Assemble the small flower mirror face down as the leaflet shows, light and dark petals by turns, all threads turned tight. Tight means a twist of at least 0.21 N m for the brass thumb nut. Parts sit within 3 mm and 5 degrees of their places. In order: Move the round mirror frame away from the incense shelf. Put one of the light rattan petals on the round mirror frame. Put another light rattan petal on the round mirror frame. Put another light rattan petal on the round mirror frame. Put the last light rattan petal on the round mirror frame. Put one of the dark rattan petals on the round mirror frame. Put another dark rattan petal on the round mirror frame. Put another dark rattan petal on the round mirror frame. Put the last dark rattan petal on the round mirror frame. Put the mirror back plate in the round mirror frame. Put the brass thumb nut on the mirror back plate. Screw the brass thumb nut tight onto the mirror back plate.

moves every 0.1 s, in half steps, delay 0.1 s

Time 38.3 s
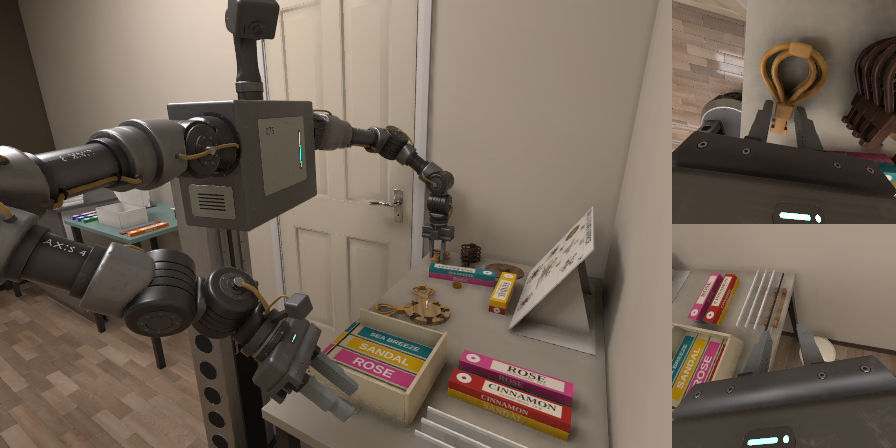C518 R500596351575564485480500402035e398520332 L592641578500600500583500445024e550532600

hold
L500496500
L499472499500504500492
L498442490500510500500
L489420464500528500500
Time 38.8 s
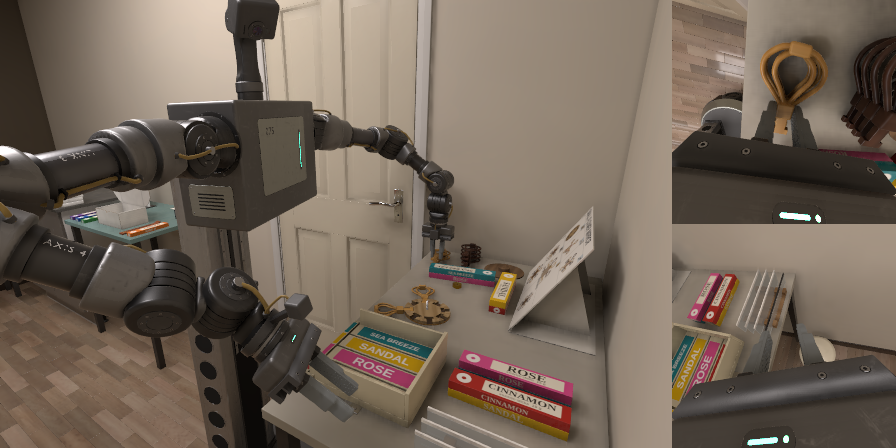C518 R500596351575564485480500402035e398520332 L592640578500600500583500444021e549531601

L479416433500548500500
L467440401500566500500e517470483
L462470380501576501500e536482457
L461492369501584501500e547496435
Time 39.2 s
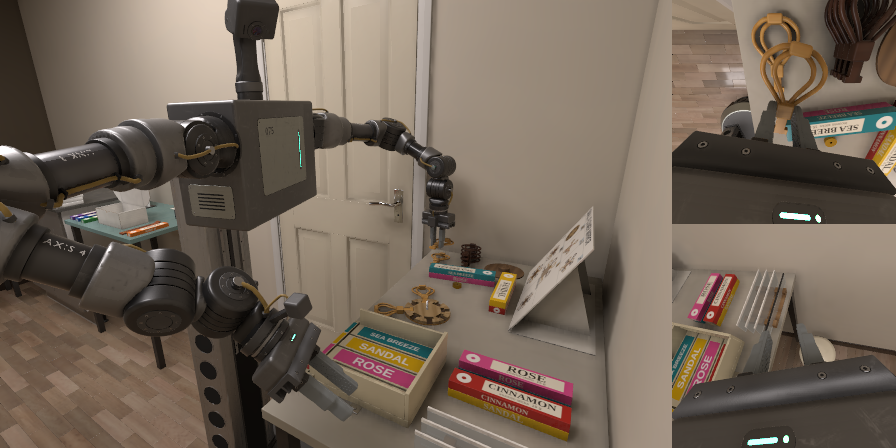C518 R499596351575564485480500402035e398520332 L588625566501600500563499422021e550524602

L461498366499590501500e548500428
L457500365499594501500e549500418
L456502369499596501500
L458498369500598500500
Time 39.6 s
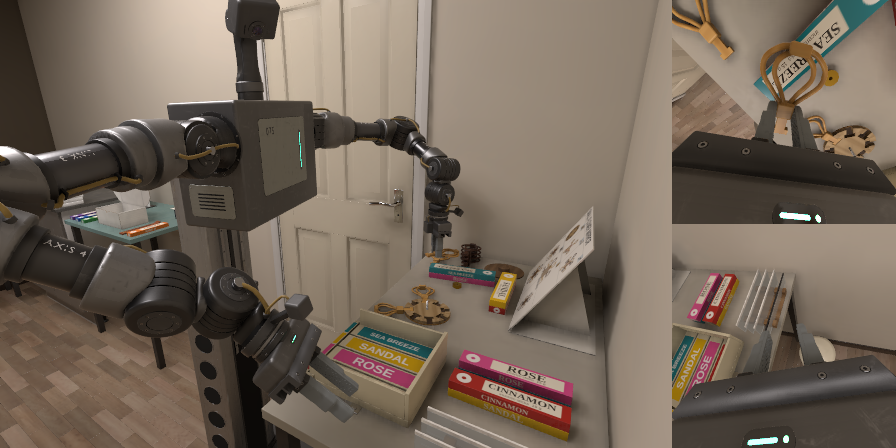C518 R500596351575564485480500402035e398520332 L580624540500600500507500400021e559523588

L460500365500600500500
L458500364500600500500
L458500366500598500500e531496369
L458500369499594501500
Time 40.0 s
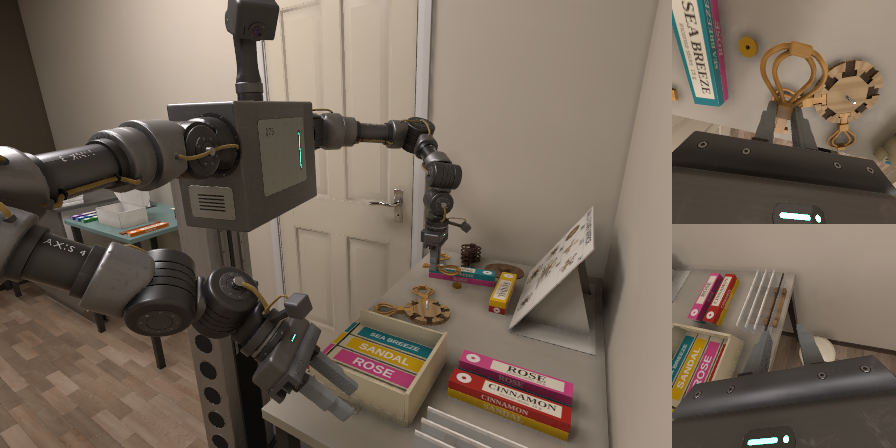C518 R499596351575564485480500402035e398520332 L572624513500600500442500419021e568525565

L458500369499592501500
L457502368499586501500
L460510371499580499500
L465540392499570499500
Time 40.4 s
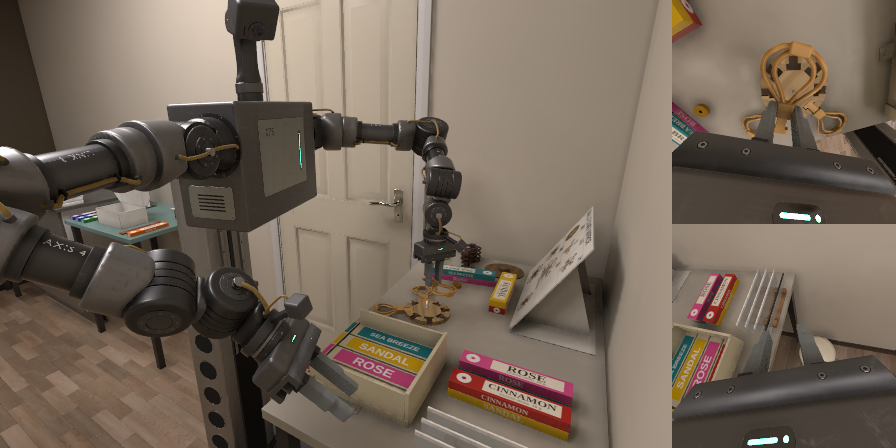C518 R499596351575564485480500402035e398520332 L564624487500600500405500470021e571524539

L473570417500560500500
L485580454500540500500
L495566482499520499504
L500540500
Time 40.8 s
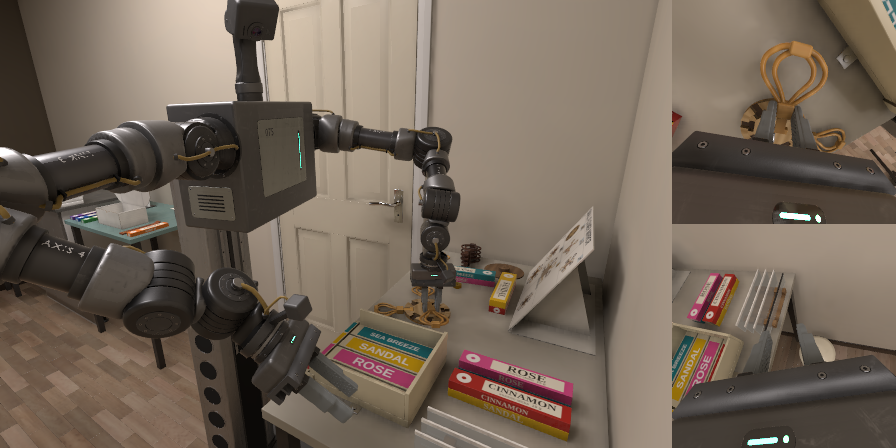C518 R499596350575564485480500402035e398520332 L558635469500600501401500511021e567532518

hold
L501502501
hold
hold
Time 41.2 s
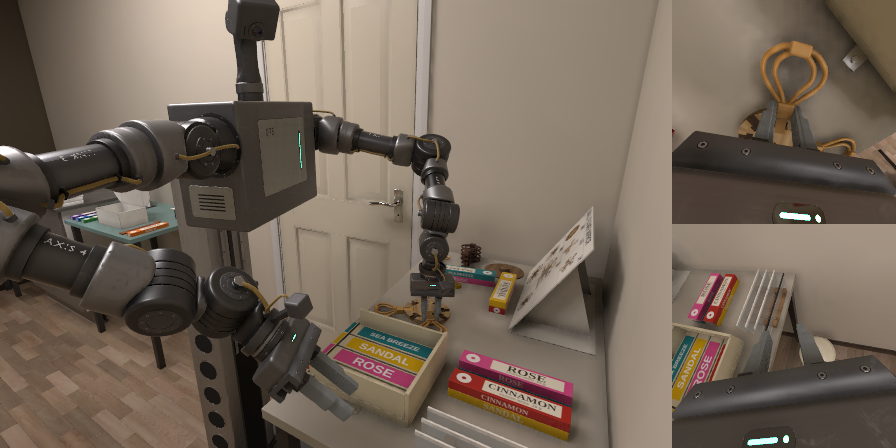C518 R500596351575564485480500402035e398520332 L558640469501600500401501514021e566535518

hold
hold
hold
L500506503
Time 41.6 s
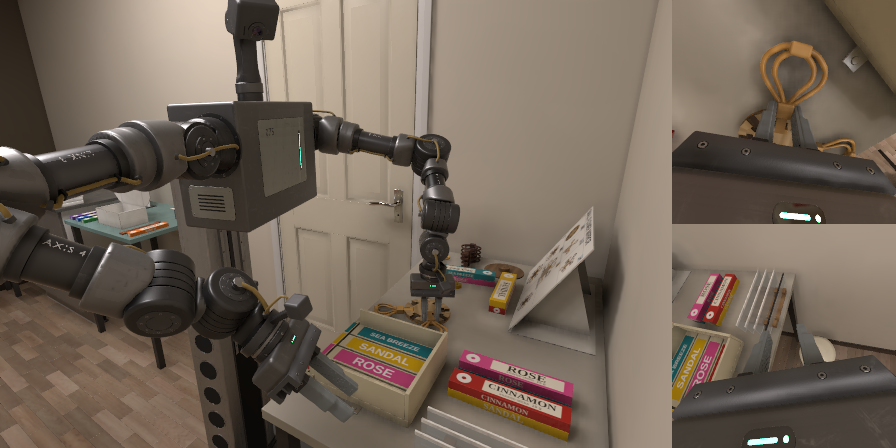C518 R500596351575564485480500402035e398520332 L558640469501600500401501513021e566536518

L501514501
L500520500e495508493
L500518500
L499516501
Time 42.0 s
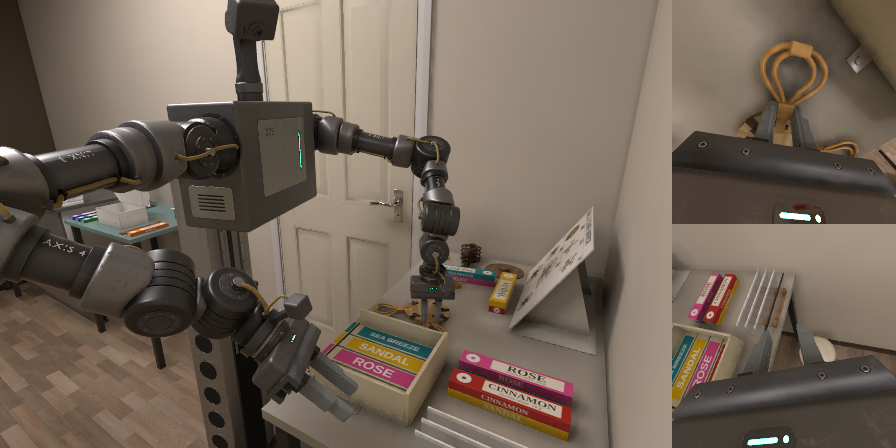C518 R499596351575564485480500402035e398520332 L558643469500600500401500513021e565537517

L499514501
L499508501500502500500
hold
hold
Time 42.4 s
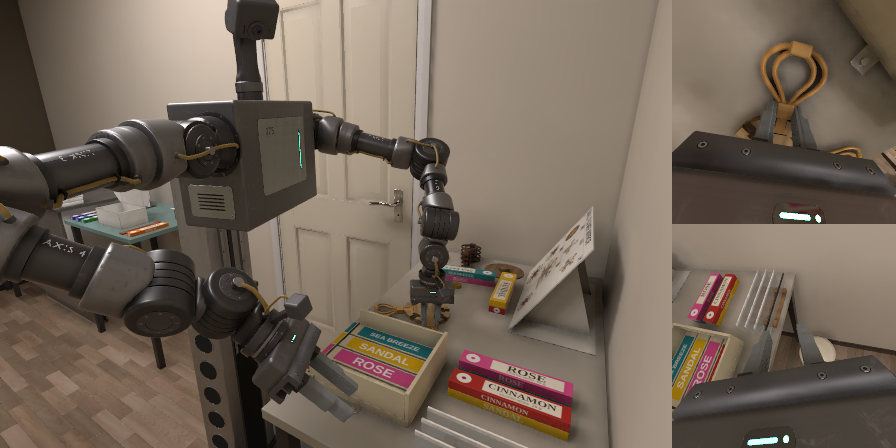C518 R499596351575564485480500402035e398520332 L558645469500600500401500514021e565538517

hold
L501500501500500500521
hold
hold
L500500500
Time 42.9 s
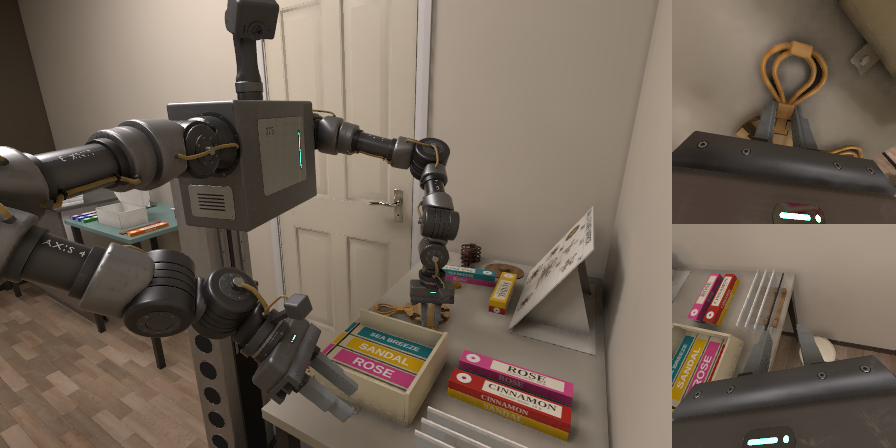C518 R499596351575564485480500402035e398520332 L558645469500600500401500514028e565538517

hold
hold
L500484500500498500500
L502454504500494500500
L507426522500480500500
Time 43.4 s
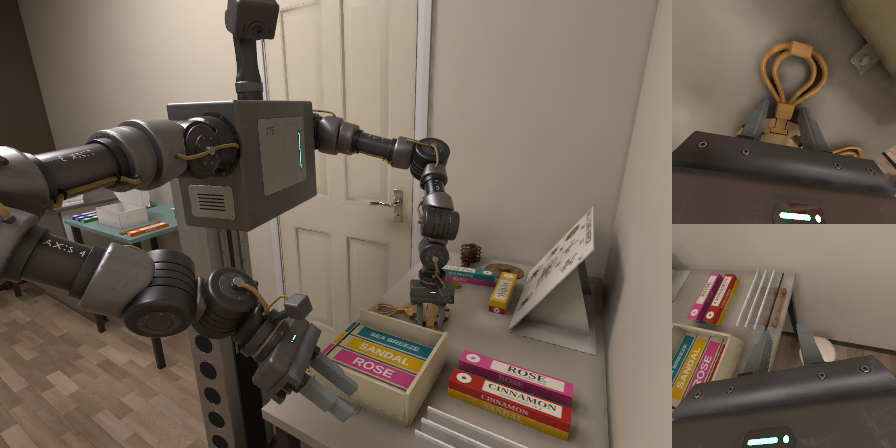C518 R499596351575564485480500402035e398520332 L558645469500600500401500514042e565538517

L514414550500460500500
L524428581501442501500
L535456608501430501500
L540484624499422501500
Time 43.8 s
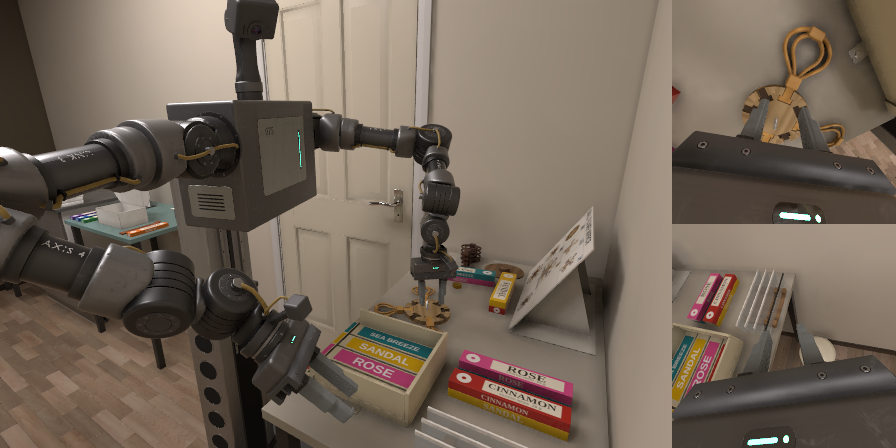C518 R499596350575564485480500402035e398520332 L561629477501600500401501490042e569528529

L540496629500416500500e501496632
L540500629500410500500e491496631
L537500627501408501500e483496621
L537500627501404501500e474496622
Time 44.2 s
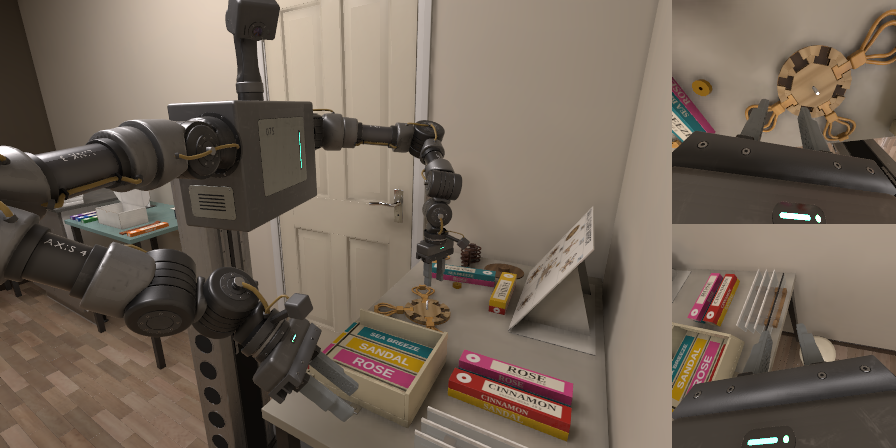C518 R500596351575564485480500402035e398520332 L569627503500600500422500437042e570527555

L539500628500402500500
L540500627500402500500
L541502628500402500500
L541500628500406500500
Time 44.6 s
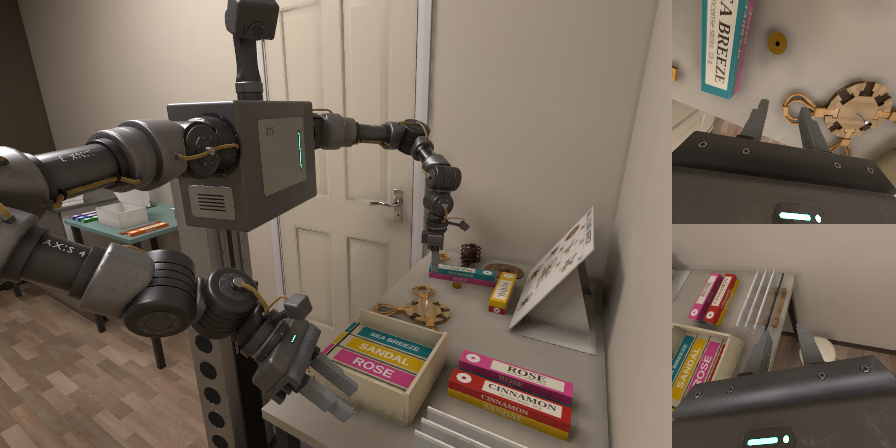C518 R499596351575564485480500402035e398520332 L576627528500600499478499402042e563526579

L538500625501410499500
L538500625503414500500
L540500627501416501500e462490557
L538508622500424500500
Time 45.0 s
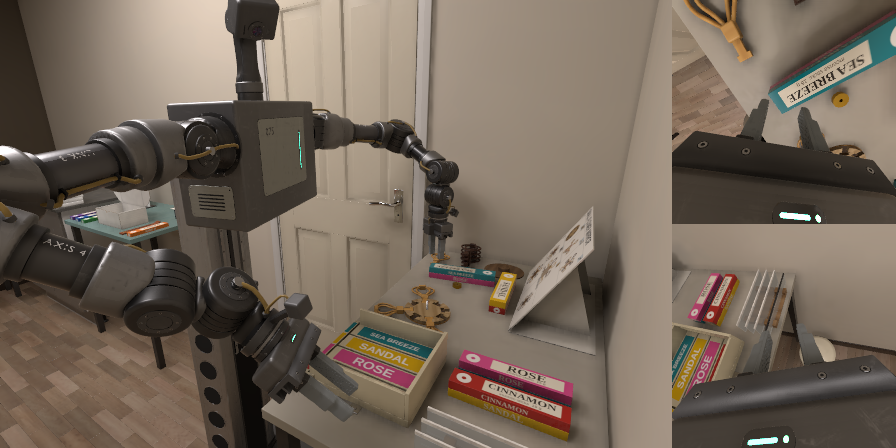C518 R499596351575564485480500402035e398520332 L584627554500600500541500409042e554526596

L536522615501432499500
L528540589501446499500
L517556547500466500500
L507552517500482500500
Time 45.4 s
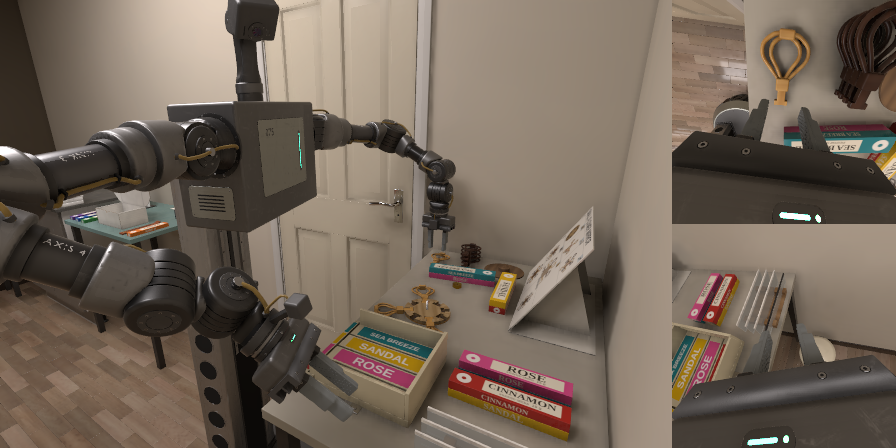C518 R499596351575564485480500402035e398520332 L591631576500600500578500438042e549527603

L500528500
hold
hold
hold
